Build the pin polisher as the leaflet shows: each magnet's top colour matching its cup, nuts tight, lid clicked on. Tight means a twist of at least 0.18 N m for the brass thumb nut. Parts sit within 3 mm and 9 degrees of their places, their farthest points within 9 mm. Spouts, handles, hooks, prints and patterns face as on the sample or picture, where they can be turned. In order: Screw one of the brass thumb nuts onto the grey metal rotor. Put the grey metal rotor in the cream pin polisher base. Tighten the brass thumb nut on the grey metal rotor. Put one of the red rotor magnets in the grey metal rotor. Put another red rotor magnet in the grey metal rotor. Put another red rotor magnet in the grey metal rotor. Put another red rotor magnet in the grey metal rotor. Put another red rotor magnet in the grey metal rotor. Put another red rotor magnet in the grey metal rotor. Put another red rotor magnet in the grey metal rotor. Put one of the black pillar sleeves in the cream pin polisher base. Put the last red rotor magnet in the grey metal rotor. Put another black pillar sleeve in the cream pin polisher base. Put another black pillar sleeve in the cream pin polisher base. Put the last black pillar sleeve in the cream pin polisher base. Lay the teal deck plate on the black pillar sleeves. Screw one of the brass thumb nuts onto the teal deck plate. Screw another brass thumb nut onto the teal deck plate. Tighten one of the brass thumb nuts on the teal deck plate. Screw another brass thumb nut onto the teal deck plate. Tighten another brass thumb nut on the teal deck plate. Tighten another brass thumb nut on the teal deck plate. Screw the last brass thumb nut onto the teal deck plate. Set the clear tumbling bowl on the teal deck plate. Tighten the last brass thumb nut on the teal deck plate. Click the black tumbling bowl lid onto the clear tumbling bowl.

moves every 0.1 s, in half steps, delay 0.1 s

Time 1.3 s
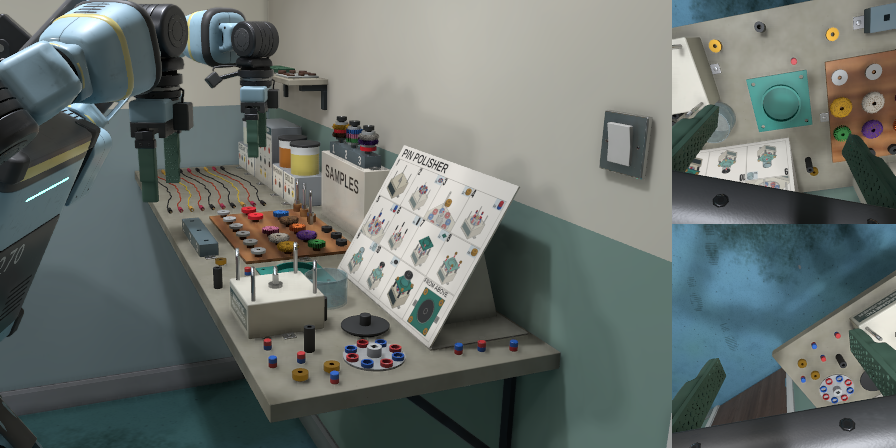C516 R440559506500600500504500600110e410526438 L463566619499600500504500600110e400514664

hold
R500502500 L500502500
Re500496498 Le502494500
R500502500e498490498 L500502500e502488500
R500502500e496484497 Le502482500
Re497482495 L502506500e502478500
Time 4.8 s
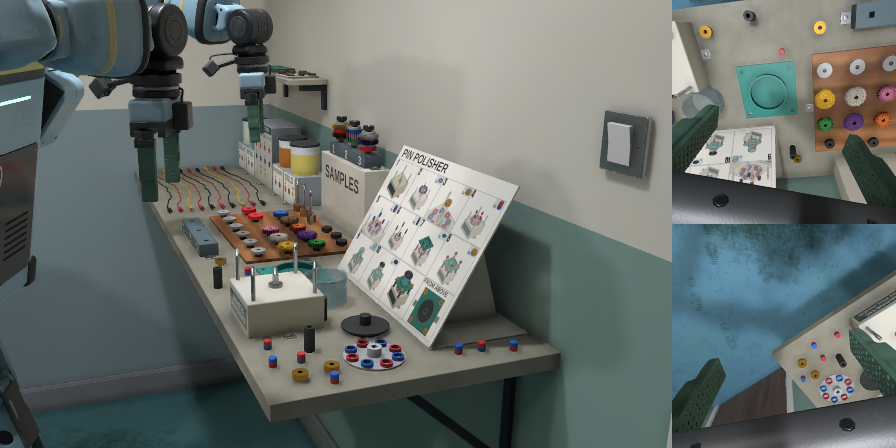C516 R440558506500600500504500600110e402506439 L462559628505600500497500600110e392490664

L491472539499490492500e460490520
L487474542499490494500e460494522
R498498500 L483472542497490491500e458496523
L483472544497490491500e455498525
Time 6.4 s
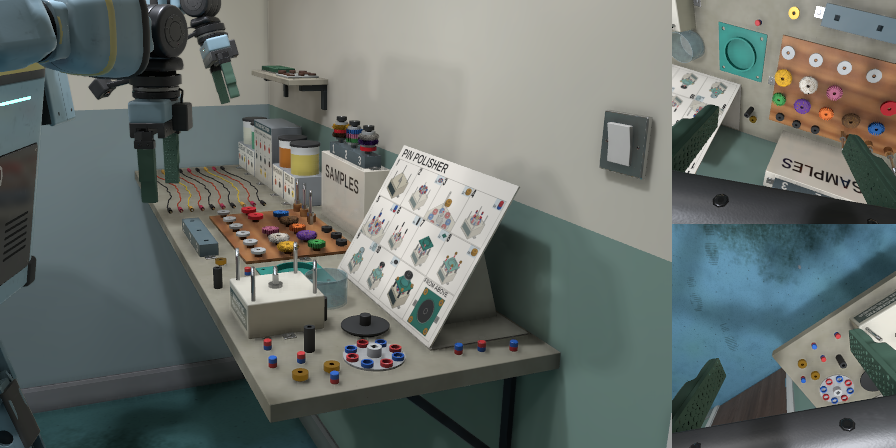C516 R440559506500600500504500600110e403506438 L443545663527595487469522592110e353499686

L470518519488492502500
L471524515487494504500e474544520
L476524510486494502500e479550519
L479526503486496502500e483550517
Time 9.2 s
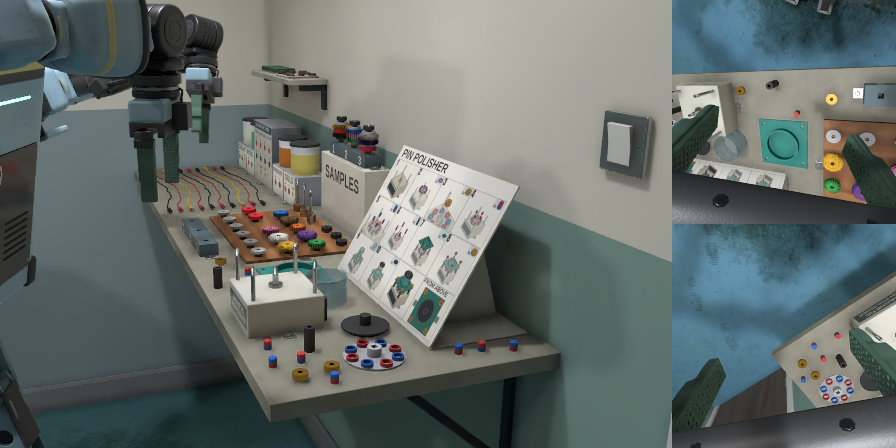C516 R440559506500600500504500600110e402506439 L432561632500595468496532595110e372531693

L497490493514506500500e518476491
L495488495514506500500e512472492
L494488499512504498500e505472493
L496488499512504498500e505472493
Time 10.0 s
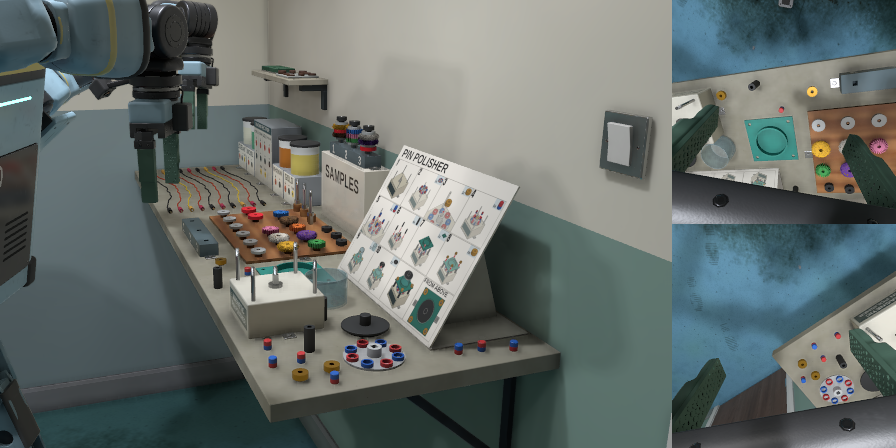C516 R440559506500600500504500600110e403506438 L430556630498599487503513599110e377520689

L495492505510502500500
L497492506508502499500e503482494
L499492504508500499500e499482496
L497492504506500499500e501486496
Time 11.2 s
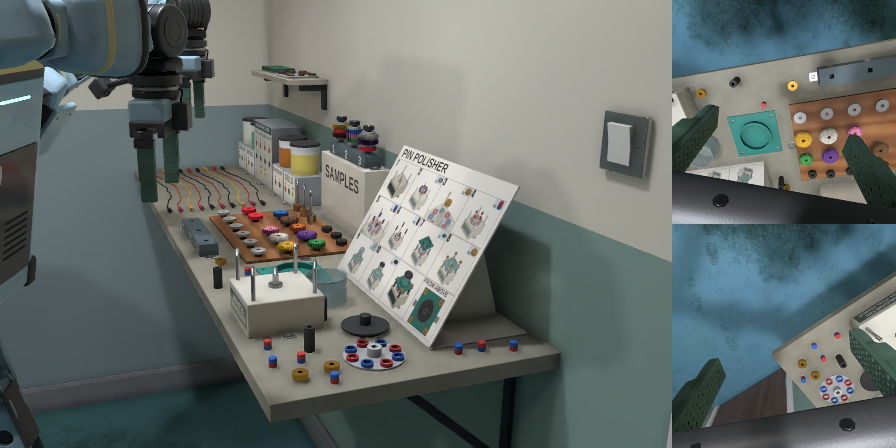C516 R440559506500600500504500600110e402505439 L429553632500600500504500600110e376512687

hold
B502499502
B508495507
B518489515
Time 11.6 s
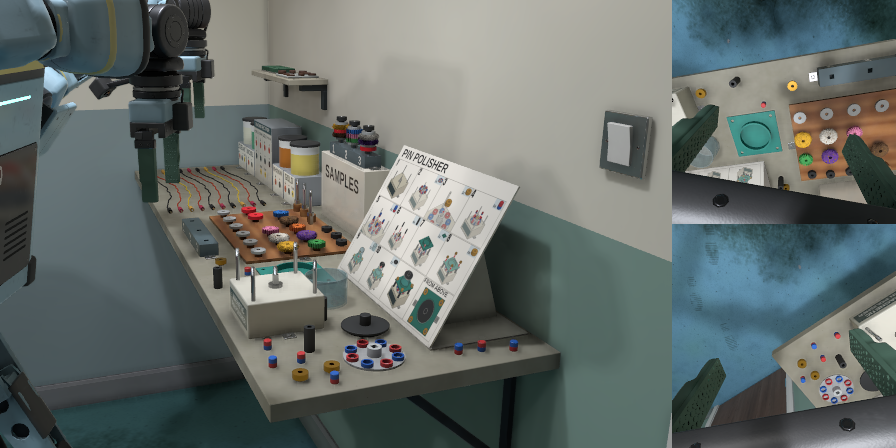C516 R441558506500600500504500600110e403506439 L429552633500600500504500600110e376512687

B528483524
B537478532
B544474539
B550471544
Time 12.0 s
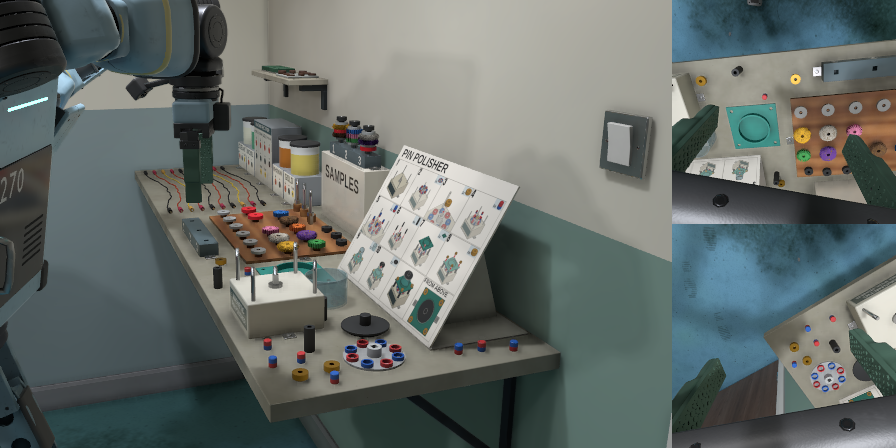C516 R457559506500600500496500600110e421505436 L435553631500600500496500600110e378513682

B554469546
B556468548
B555468548
B553469547
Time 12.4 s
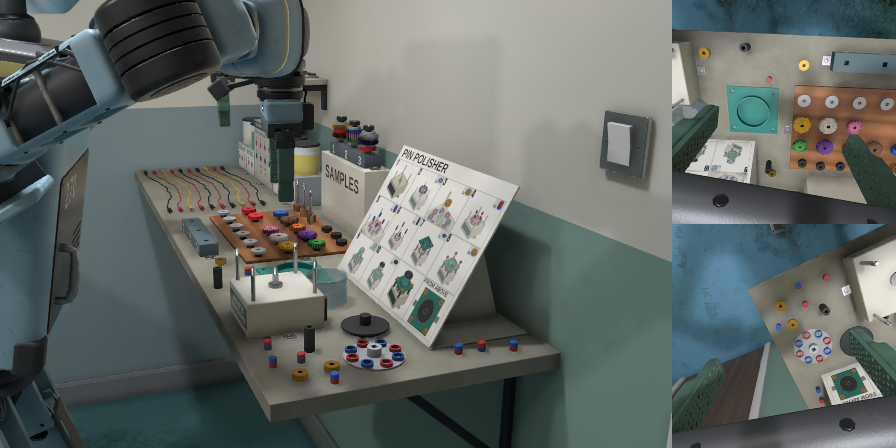C516 R486559509500600500481500598110e459505434 L447552629500600500481500598110e382513672

B550471543
B544474538
B537478532
B528483525
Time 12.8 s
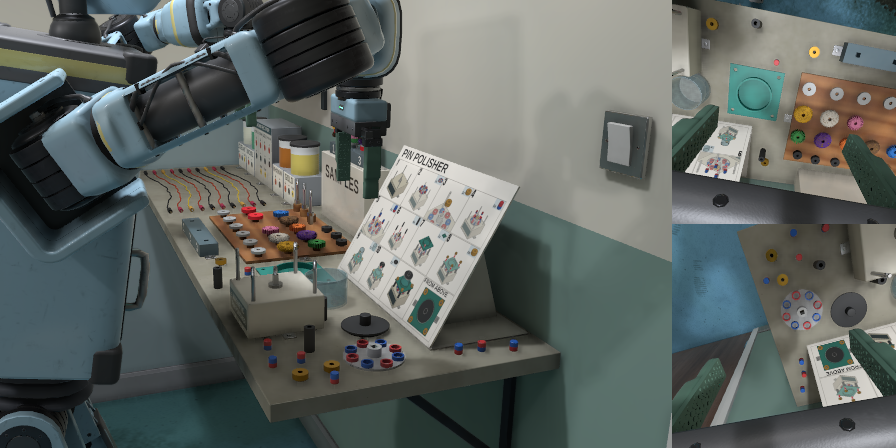C516 R511559514500600500469500595110e495505438 L457553629500600500469500595110e387512663

B519489517
B509495508
hold
hold
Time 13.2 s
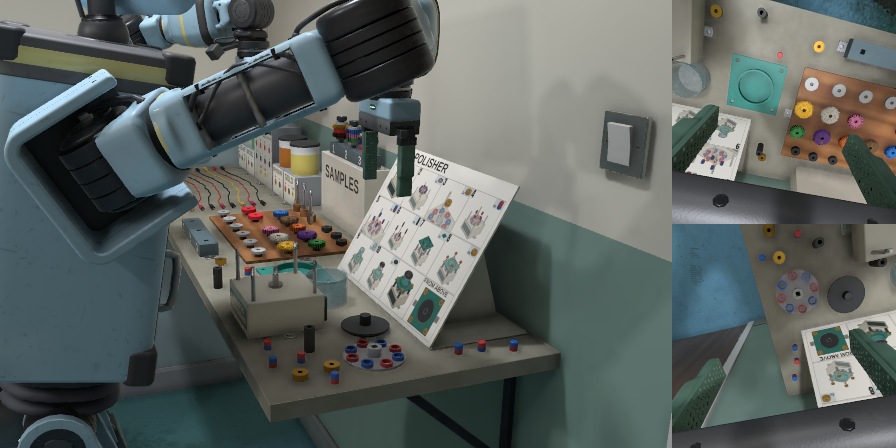C516 R520559517500600500465500594110e510505441 L461553630500600500465500594110e390512660

hold
hold
hold
hold
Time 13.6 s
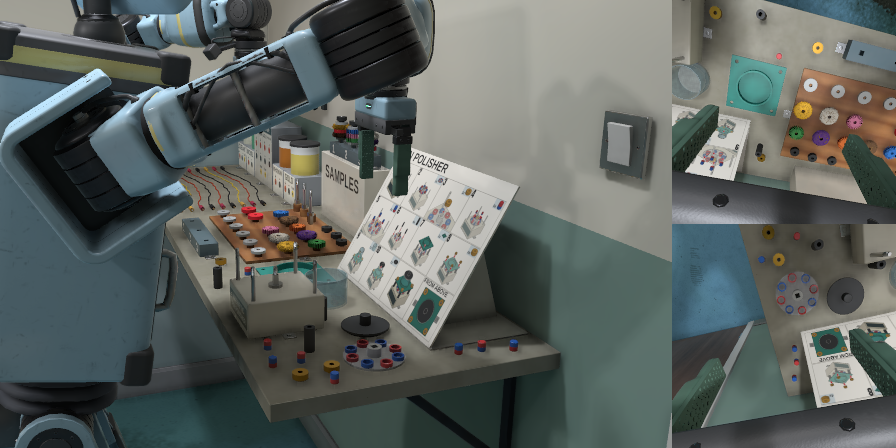C516 R519559517500600500465500594110e510505441 L460553630500600500465500594110e390512660

hold
R498516502500504500460 L513510508500498500460
R499538504500508500460 L530524515500496500460
R501566508500512500460 L552542527500492500460
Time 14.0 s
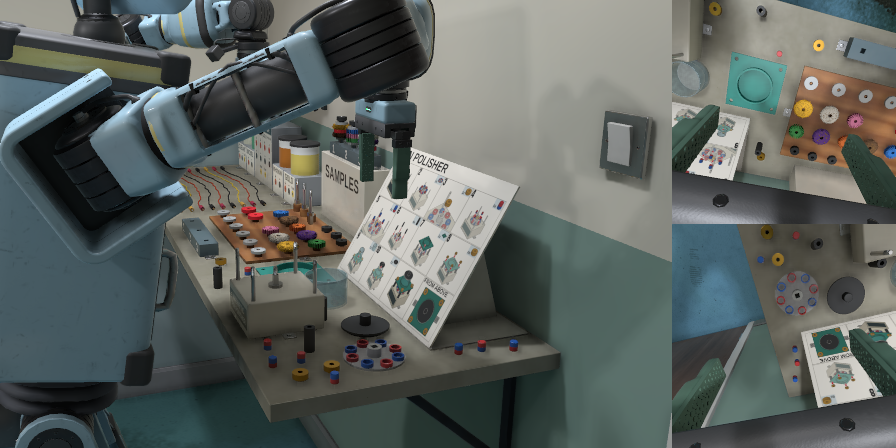C516 R519561518500600500467500594110e510506441 L462554631500600500464500593102e391512660

R498584512500516500500 L571554536500490500460
R498598514500520500500e517532517 L580564542498490500467e556498495
R498606514500520500500e517534521 L584566544498488498500e562500494
R496608513500522500460e518542523 L584566544500486498500e568506491
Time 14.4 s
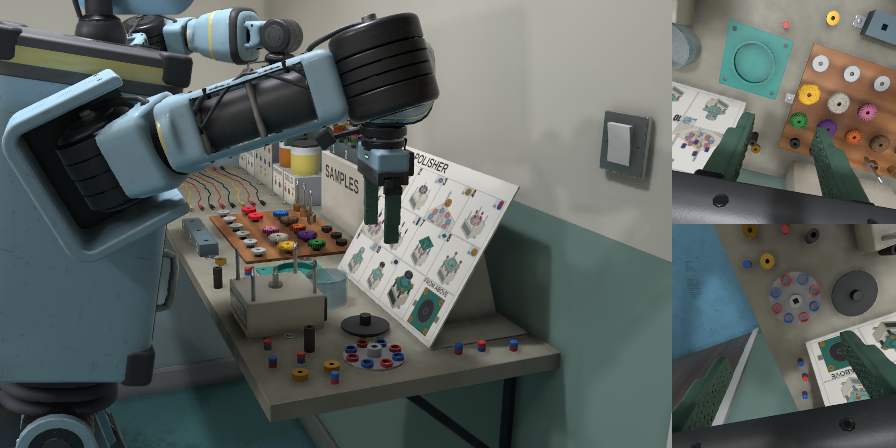C516 R519580520500600499480501598089e514512444 L477566639500600499457501590047e401512659

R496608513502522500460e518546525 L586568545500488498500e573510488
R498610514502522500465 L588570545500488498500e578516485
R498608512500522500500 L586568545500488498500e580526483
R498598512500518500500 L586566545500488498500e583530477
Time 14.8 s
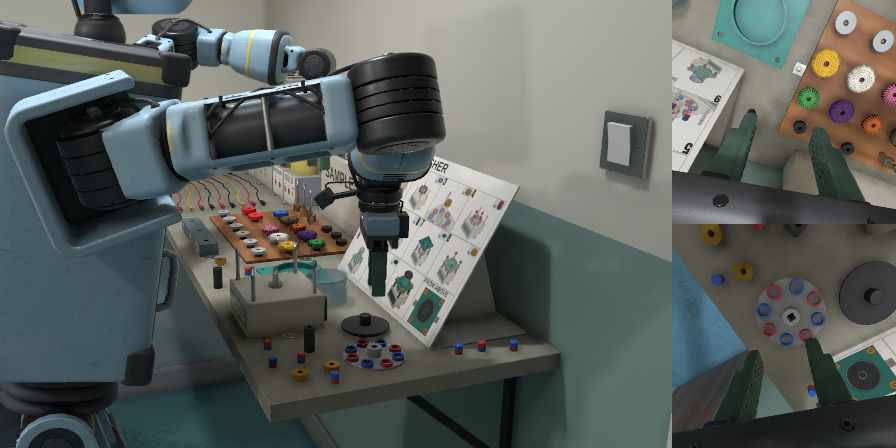C516 R518604523500600500497500600032e518522450 L495581648500600499449501586047e417515657

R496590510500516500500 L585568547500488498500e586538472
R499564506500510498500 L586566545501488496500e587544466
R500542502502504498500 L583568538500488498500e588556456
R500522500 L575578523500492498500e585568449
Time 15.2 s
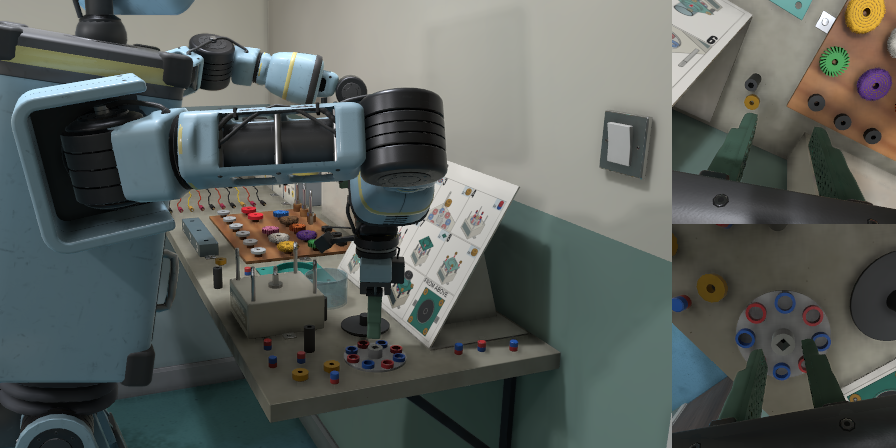C516 R518621525500600499506501600032e520532456 L513596658501600498442502581047e436523651

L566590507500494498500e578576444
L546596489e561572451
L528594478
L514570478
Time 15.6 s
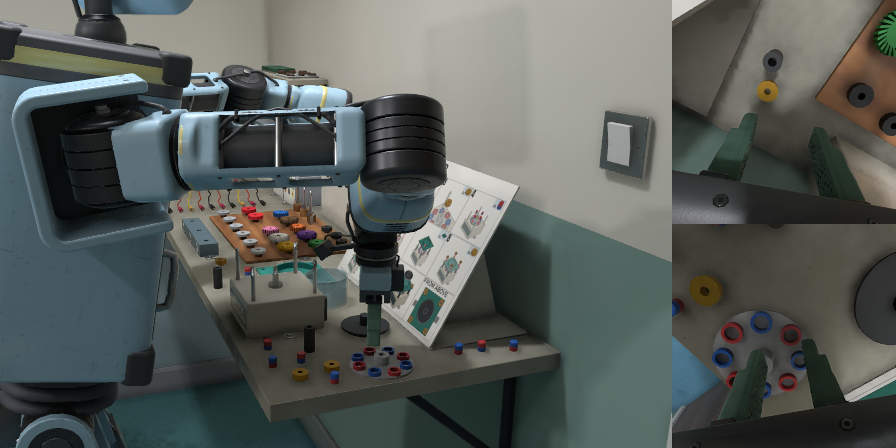C516 R518623525500600500507500600032e520534456 L525616658501600498439502579047e452538639

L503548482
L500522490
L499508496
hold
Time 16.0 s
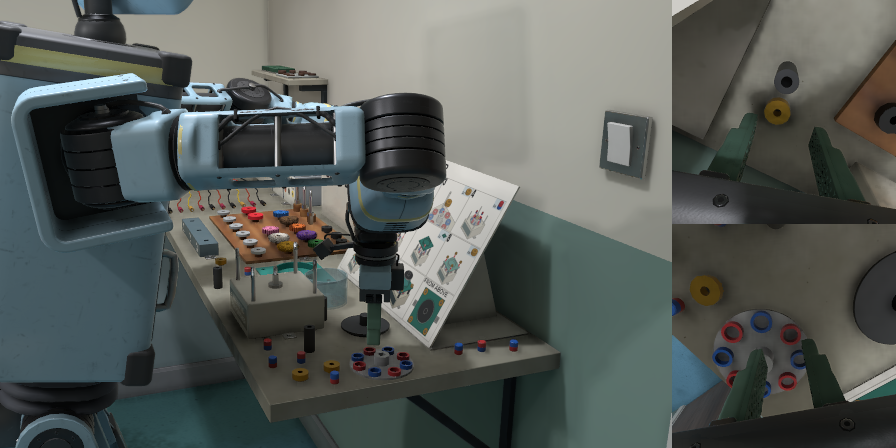C516 R518623525500600500507500600032e520534456 L526625655501600498439502579047e455545637

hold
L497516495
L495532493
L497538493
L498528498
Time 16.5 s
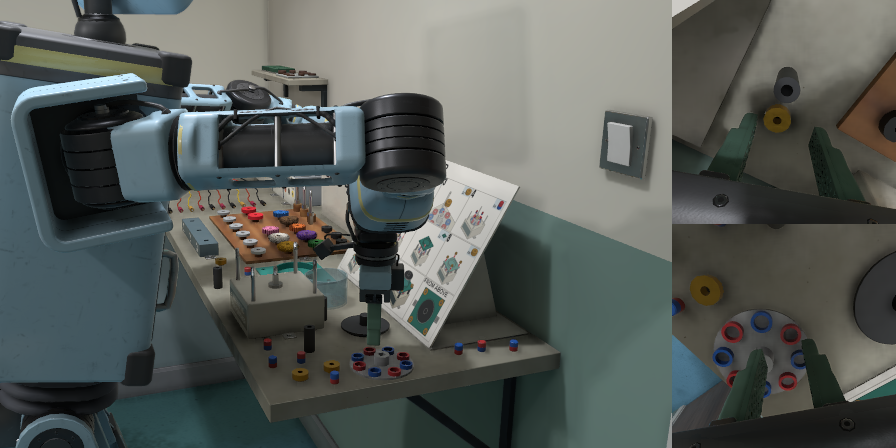C516 R518623525500600500507500600032e520534456 L526628654501600498439502579047e454547637

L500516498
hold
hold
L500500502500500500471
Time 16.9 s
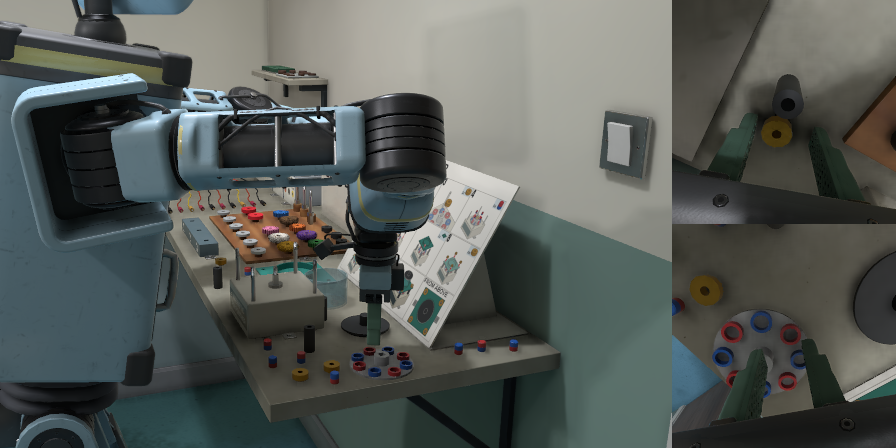C516 R518623525500600500507500600032e520534456 L525632653502600498439502579047e455549636

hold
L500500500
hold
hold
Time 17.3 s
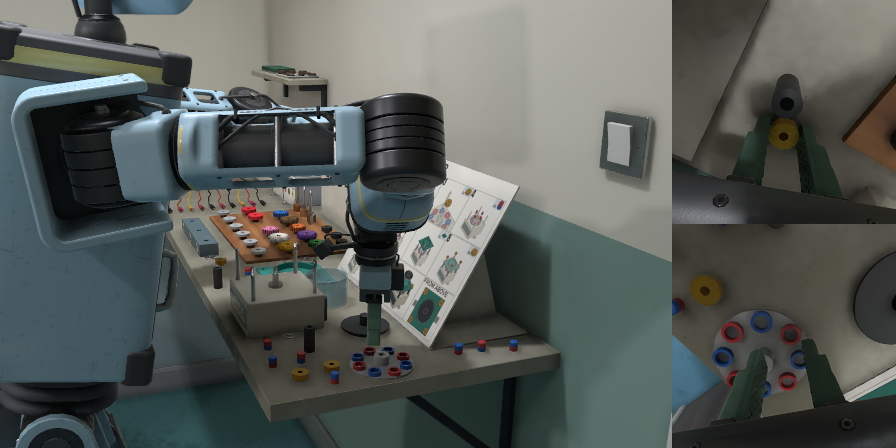C516 R518623525500600500507500600032e520534456 L525632654502600498439502579024e455549636

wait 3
R507492485 L500482500
R513486470498502500500 L500464502
R513492468 L501448506e494464509
R509508473 L502442512e497464506
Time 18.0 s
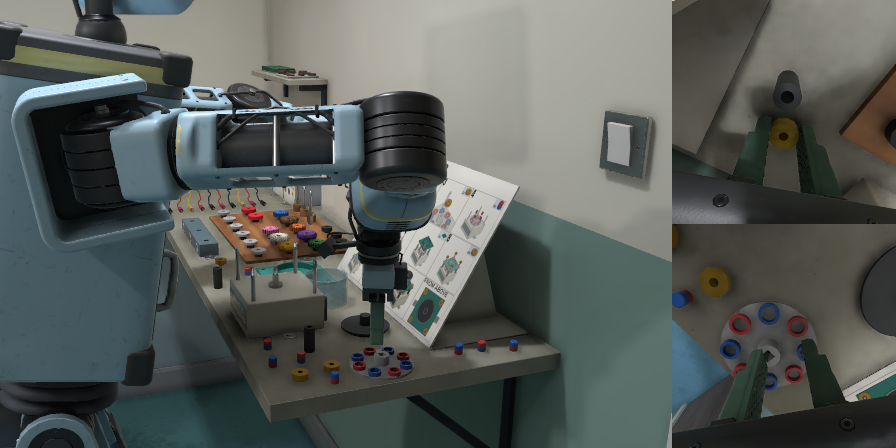C516 R519621522500600500507500600032e520533453 L526628654502600498439502579024e454547637

R505510485 L501438518e495468507
R503504494 L496440522e490468511
L485442518
L474444512
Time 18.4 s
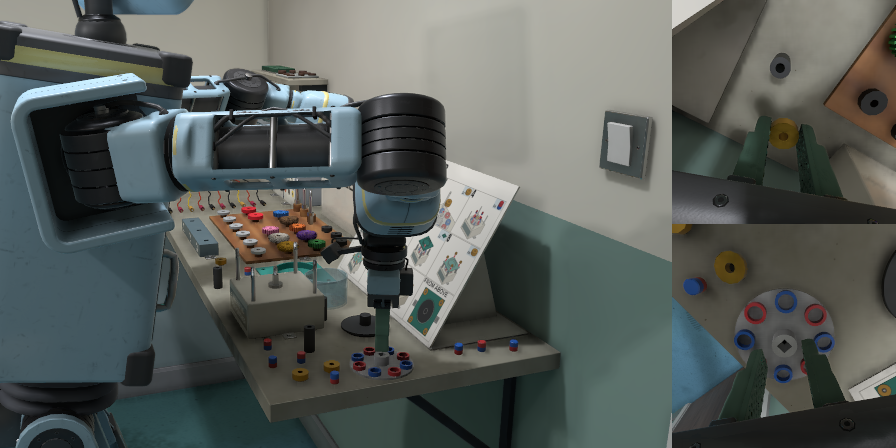C516 R521622518500600500508500600032e519533449 L526615657502600498439502579024e453539639

L470444507
L465448502
L448464485
L429480466500500502500
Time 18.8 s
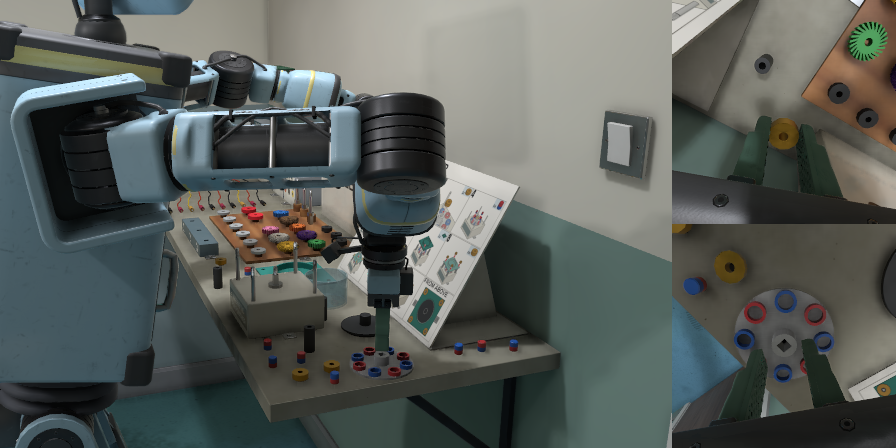C516 R521622518500600500508500600032e519533449 L519603659502600498439502579024e444530646

L420490456502500502500
L420492454
L437494463
R500500500 L459496477500500502500
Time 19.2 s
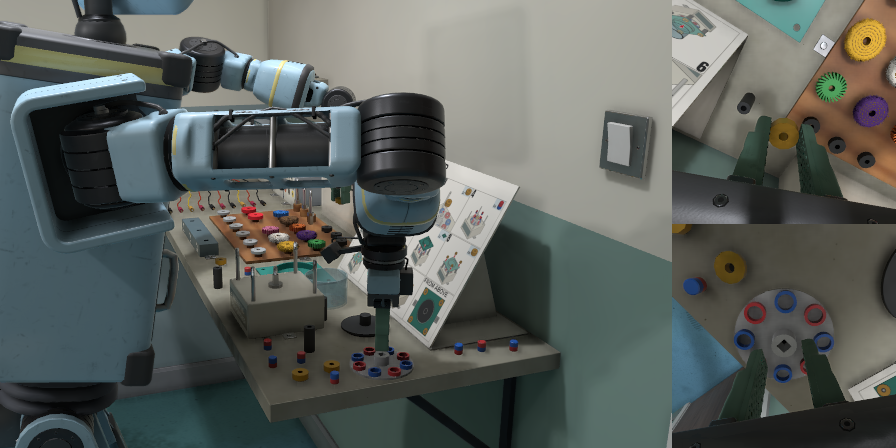C516 R521622518500600500508500600032e519533449 L503600651501600500439501579024e428524655

L482498489
L494500497
hold
L500500500
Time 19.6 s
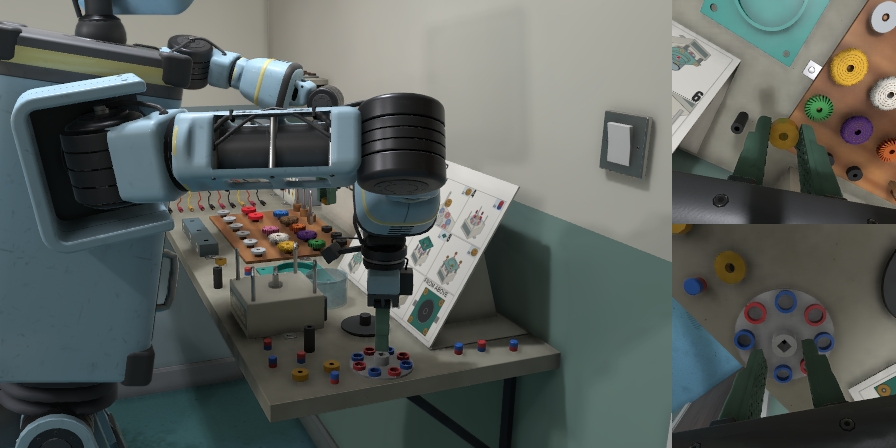C516 R521622518500600500508500600032e519533449 L497599648500600500438500579024e423523657

R500502500
R500514500
R500530500
R500534500
R500526500
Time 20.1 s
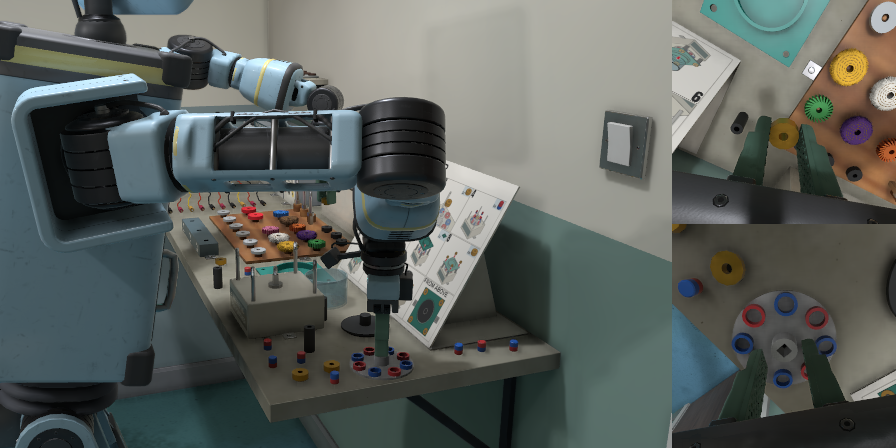C516 R521626518500600499507501600032e519535450 L497599648500600500438500579024e423523657

R500514500
hold
hold
R500500500500500500487
hold
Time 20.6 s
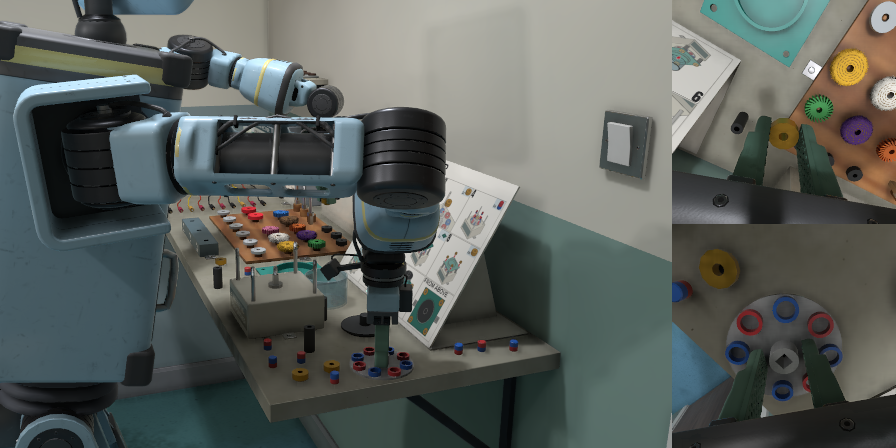C516 R521629518500600500508500600032e520537451 L497599648500600500439500579024e423523657

hold
hold
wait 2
R498480500
R495456503
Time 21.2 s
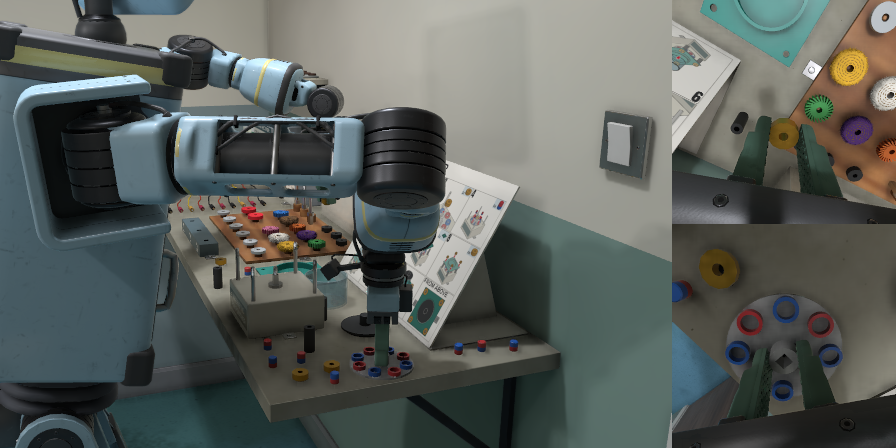C516 R521629518500600500508500600023e520537451 L497599648500600500439500579024e423523657

R485428520502502500500
R468410533e496448513
R456400545500502500500e495440530
R449400552500504500500e494442537
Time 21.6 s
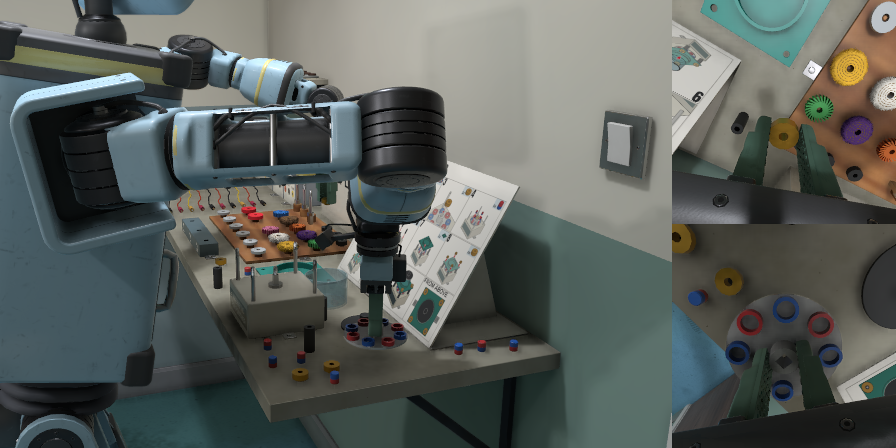C516 R517615522500600500508500600023e519529451 L497599648500600500438500579024e423523657

R444404554500504502500e493446543
R444406558500504502500
R435420564500504500500
R427440575500504500500
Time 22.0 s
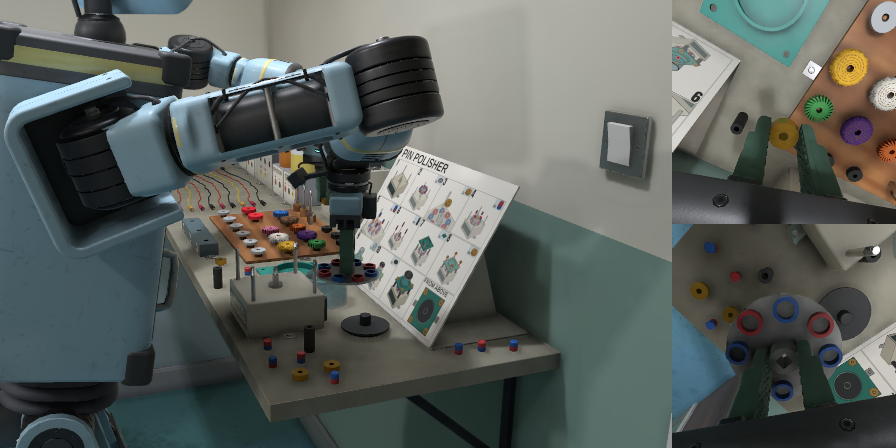C516 R505594533500600500511500599023e517517460 L497599648500600500438500579024e423523657

R417472582500504502500e484476597
R415502583e478490606
R420526580502504500500e477506604
R427536573
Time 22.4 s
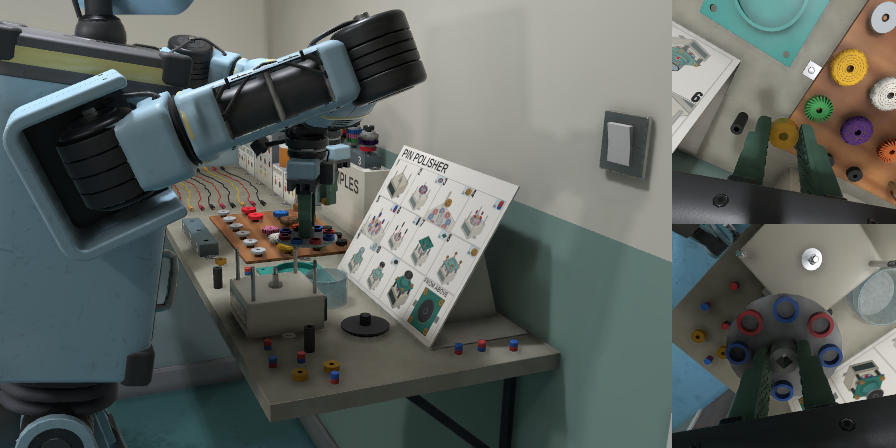C516 R488587550500600499514501599023e514512481 L497599648500600500439500579024e423523657

R445538552
R466524535502502500500
R485510516
R495504503
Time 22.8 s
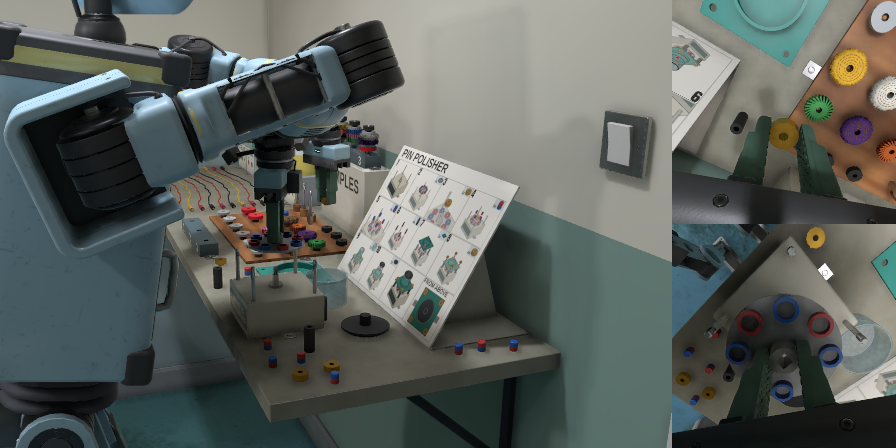C516 R475594562500600500516500599023e509515497 L497599648500600500438500579024e423523657

hold
hold
R502518498498500500500
R504536499
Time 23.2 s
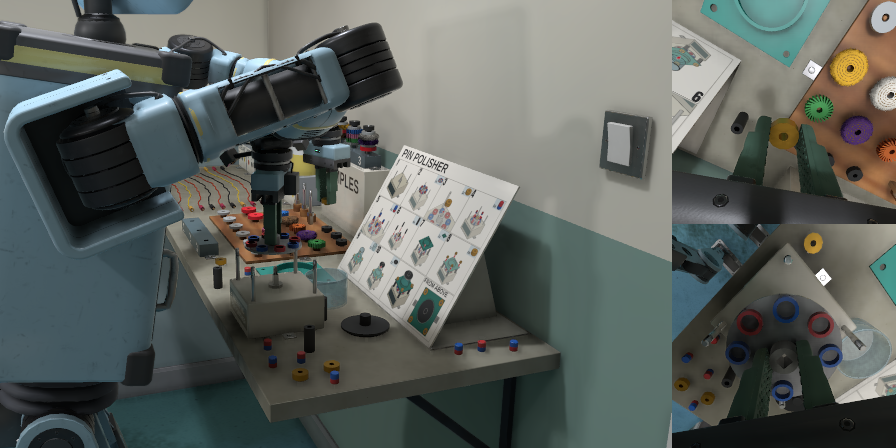C516 R475594563500600500516500599023e509515498 L497599648500600500439500579024e423523657

R502542498
R502536498
R500526498
R500520500
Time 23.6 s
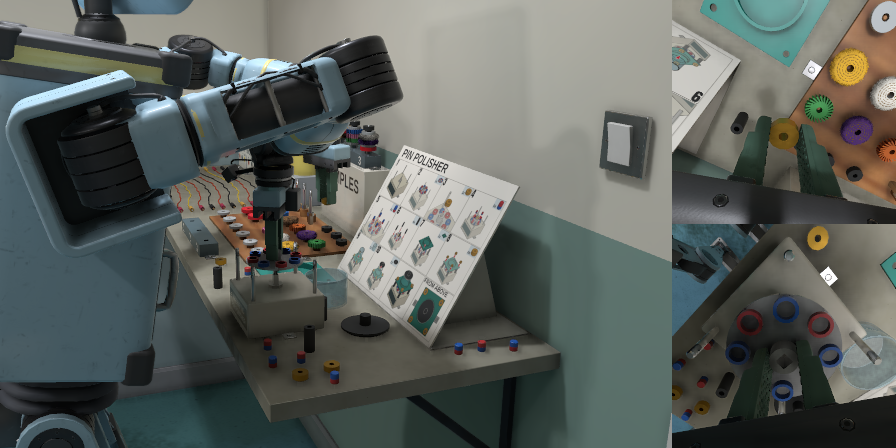C516 R475602563500600499516501599023e509520499 L497599648500600500439500579024e423523657

R500520500
R500520500
R500514500
hold
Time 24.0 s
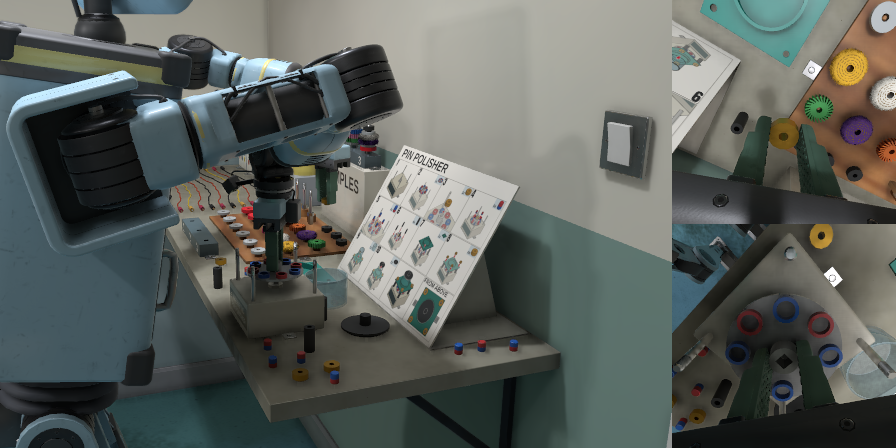C516 R475607563500600499517501599023e510523500 L497599648500600500439500579024e423523657

hold
hold
R500502500498500498500
R500508500
R500512500
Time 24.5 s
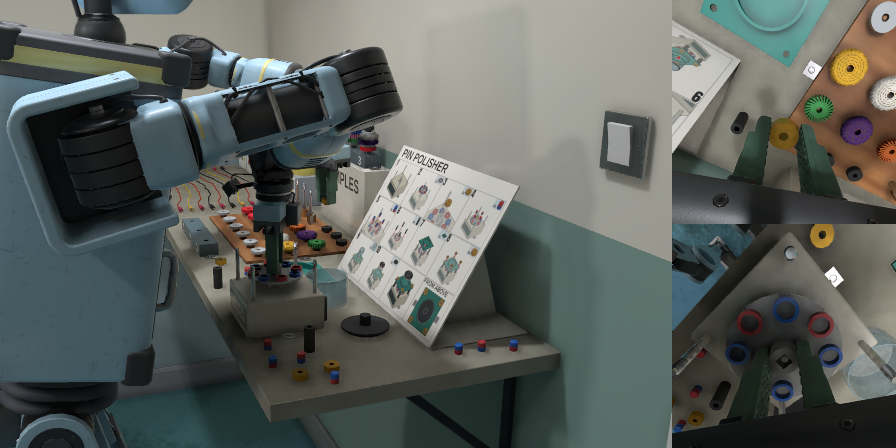C516 R475608563501600499516501599023e509523501 L497599648500600500439500579024e423523657

R500514500e499504504
R500516500e499504506
R500516500e499506504
hold
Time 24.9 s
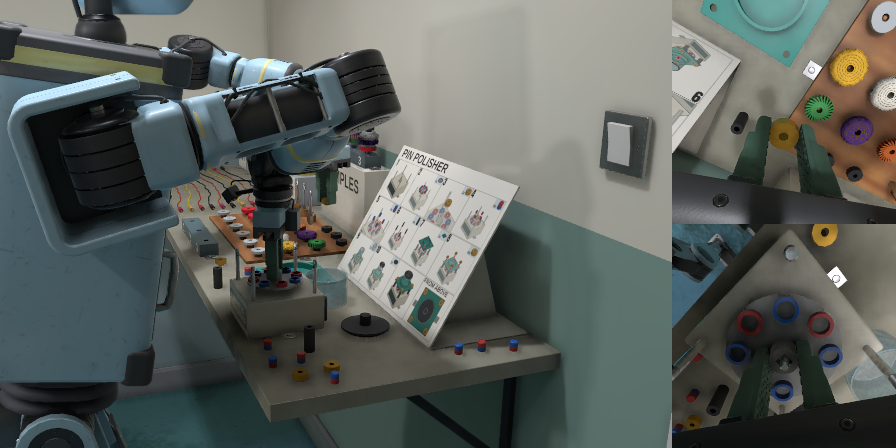C516 R475611563501600499516501599023e509524502 L497599648500600500439500579024e423523657

R500502500
hold
hold
R500500500
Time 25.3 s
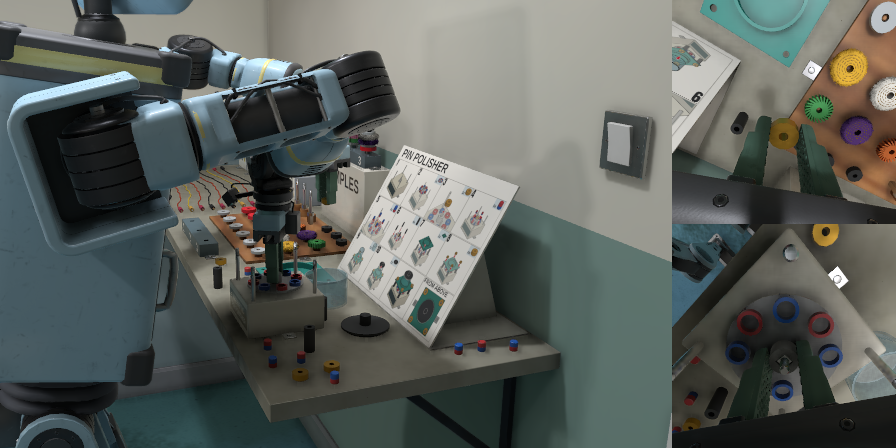C516 R475612563501600499517501599023e509525502 L497599648500600500438500579024e423523657

hold
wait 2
R500500500500500500510 L488494486500498500500
R500502500 L475490469500492500500
L456482446500486500500
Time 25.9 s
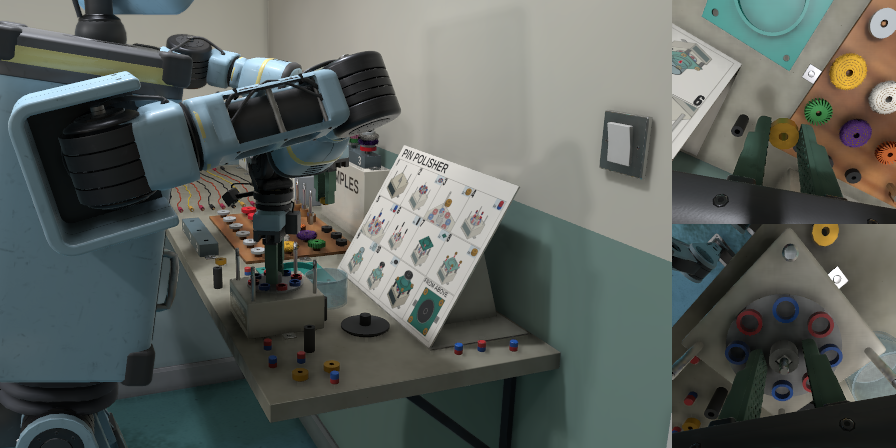C516 R476612563501600499517501599033e509525502 L496598646500600500437500578024e422523657

R500496500 L441476427500480500500
R500478500 L433472418500478500500e463480506
R500458498 L432474412498476502500e469478503
R506432489 L435476406498474502500e480482501
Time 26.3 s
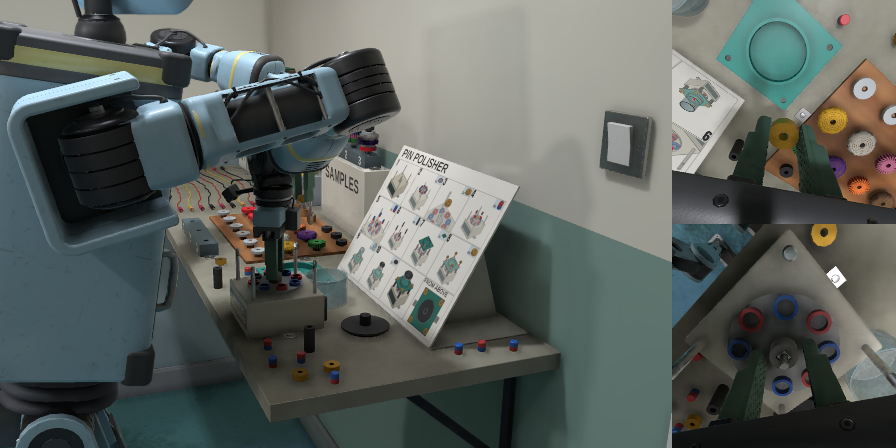C516 R475609563501600499517501599033e509524502 L483593630501600501427500568024e414520659

R516414476 L440482401498474502500e495478495
R532410453 L455488393500474502500
R547422427 L468500387500474502500
R555428416500500502500 L485510384498474502500
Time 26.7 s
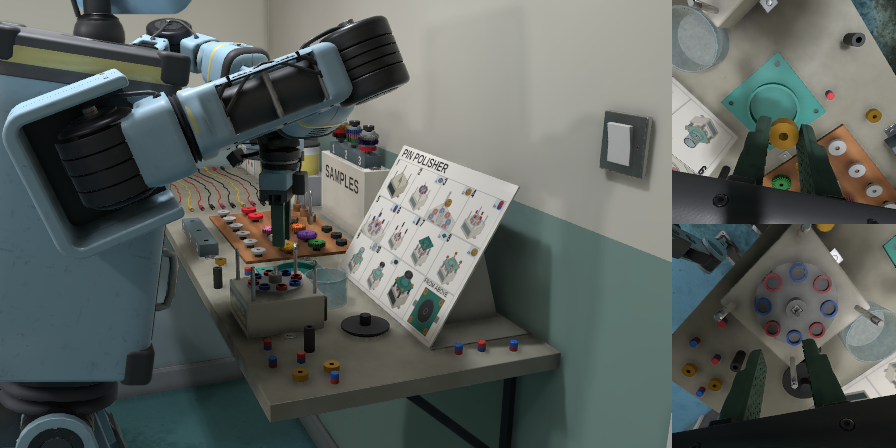C516 R480591555501600499516501599033e511514492 L471590608500600501415500552024e414514658

R555428416 L501516385498474500500
R555426416500500500500e501468387 L511524384498474500500e606478437
R554428418e494472388 L517526387498474500500e608482425
R552430419e489482397 L518526393498476500500e598492421
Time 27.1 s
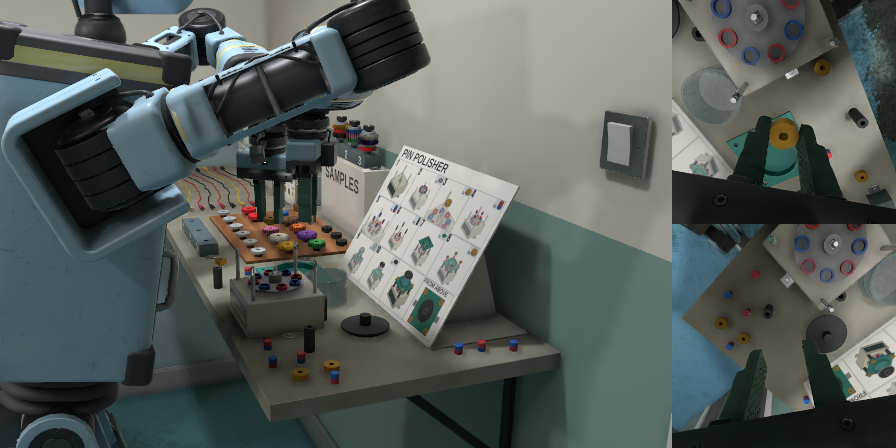C516 R492575537501600500516500599033e514506467 L472594583500600501406500535024e433510647

R547438427e487490409 L516526403498480500500
R536450445e485492433 L514516427498484500500
R522470465e491498458 L508512453500490500500
R511484486e495498481 L506506479500494500500
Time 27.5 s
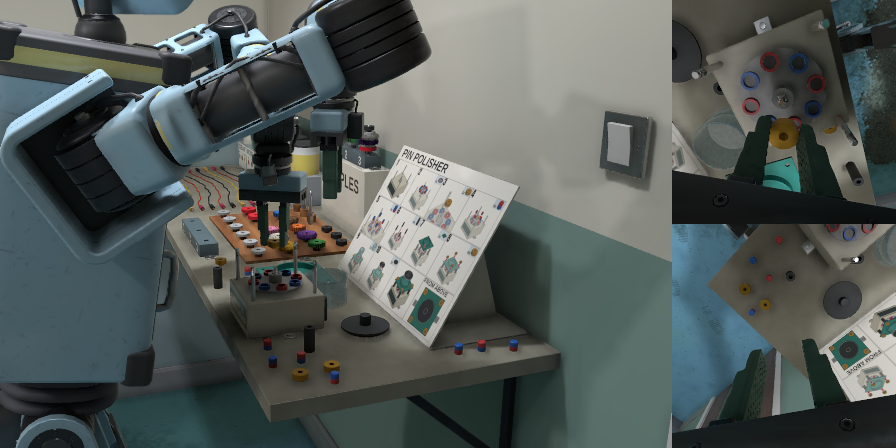C516 R501563522500600500516500599033e511504447 L475598564500600500402500521024e452509631

R505496497e499500494
R502500502500500500500e498496498 L502498502498500500500
Re500498500
hold
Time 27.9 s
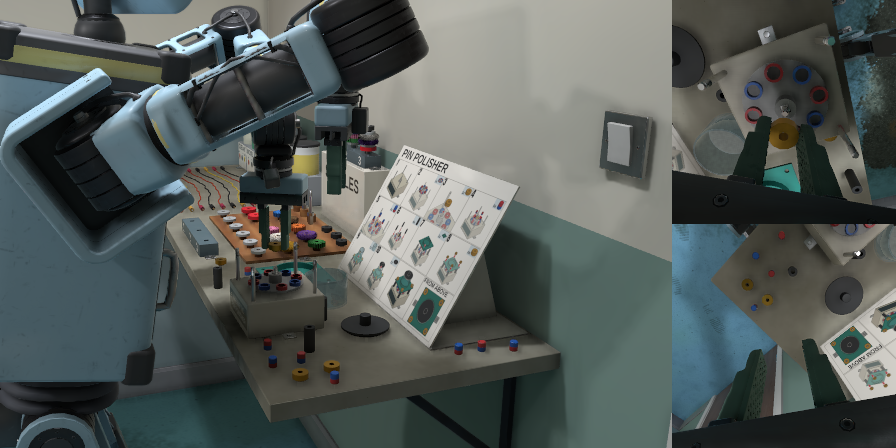C516 R502562521500600500516500599033e510503444 L475599563500600500402500520024e454509629

R500498500 L500500500
L500504500502494500500
L498510500502486500500
L500516498500478500500
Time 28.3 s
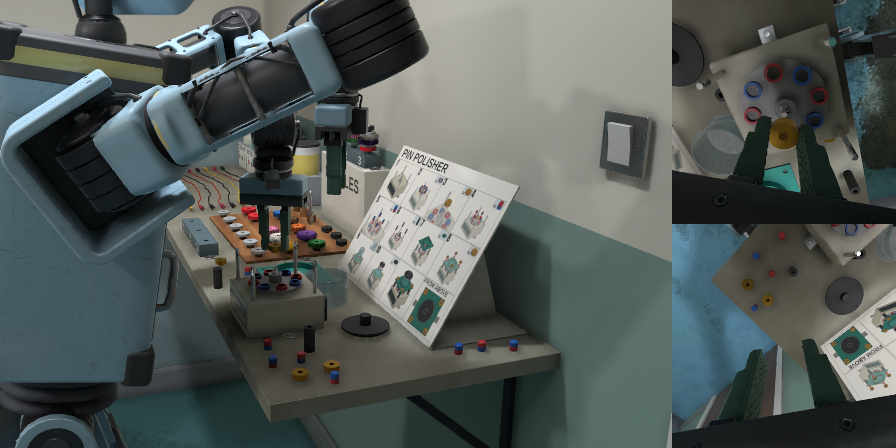C516 R502562521500600500516500599033e510503445 L475600563500600500401500517024e454509629

L500522498500476500500
L500522498502480500500
L498520498502488498500
L498518500500494498500
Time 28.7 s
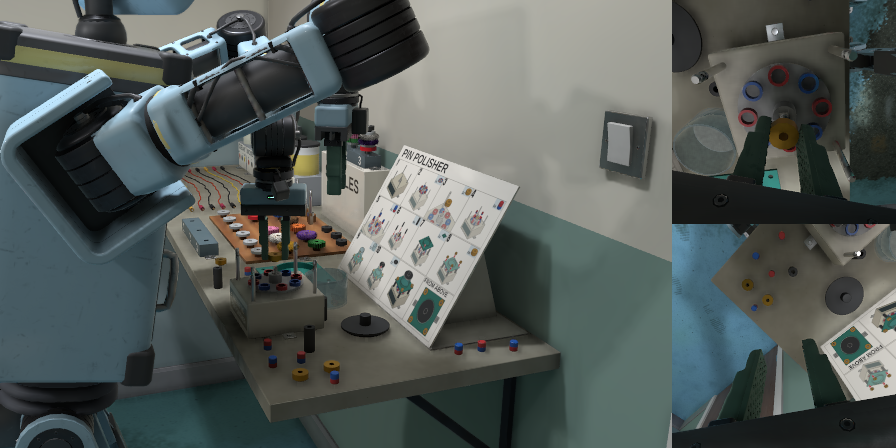C516 R502562521500600500516500599033e510503445 L475604562500600501400500501024e456511627

L498516500
L500516500
L500518500
L500512500
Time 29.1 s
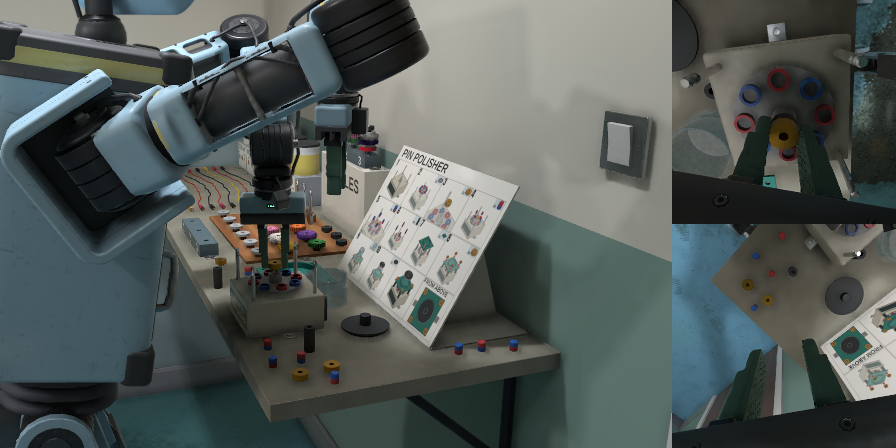C516 R502562521500600500516500599033e510503445 L475608562501600501400501500024e458513626

hold
hold
L500504500500548502500
L500504500502596502500e500502500
L500504500502612502500
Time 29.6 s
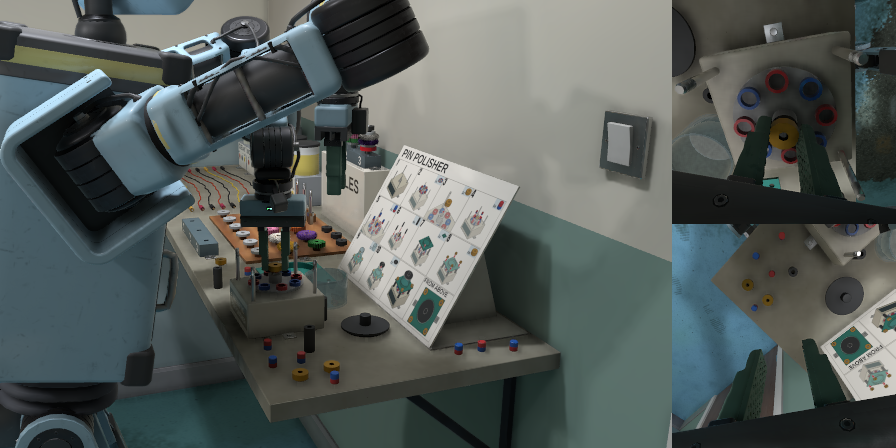C516 R502562521500600500516500599033e510503445 L475608562500600501401500513024e458514627

L500504500502614502500
L500504500502614502500e504504499
L500504500502614502500
L502504498504616503500
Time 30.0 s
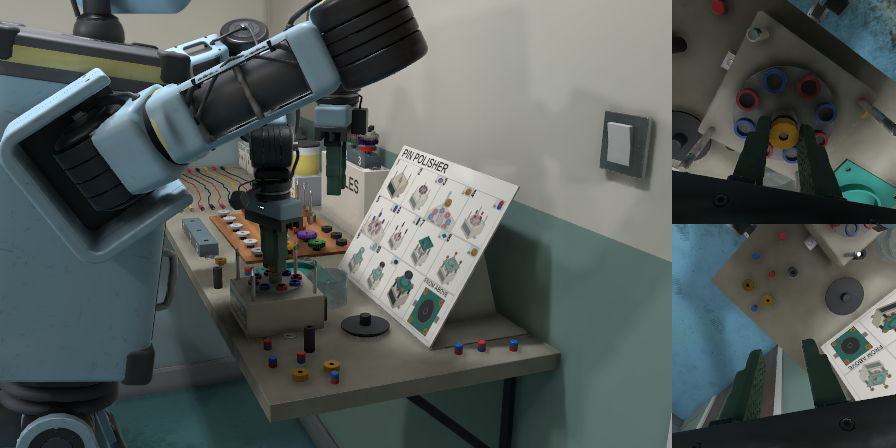C516 R502562522500600500516500599033e510503445 L475608563501600500444500583024e457515627

L502504498504616501500e503502496
L502502498502614500500
L502502498502614500500
L503502496502614500500e505502497
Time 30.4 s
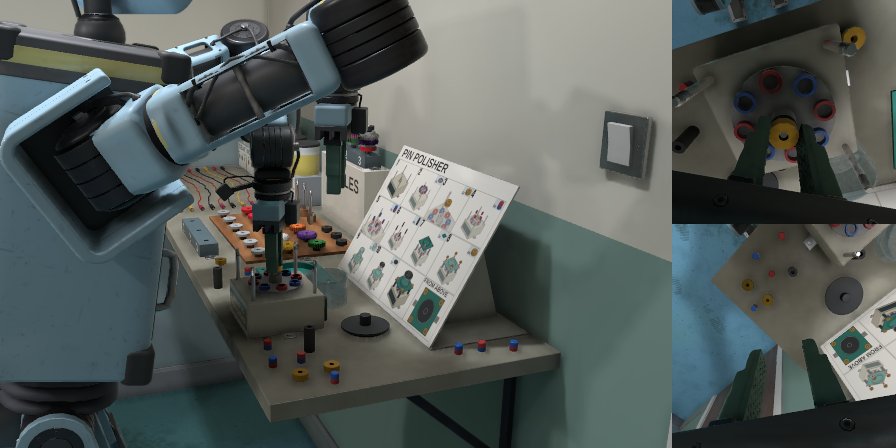C516 R502562522500600500516500599033e510503445 L475609563500600501526499597024e457516628

L501502496502614500500
L501502496502616500500e503502496
L501502496500616500500
L501504496500614502500e502502498
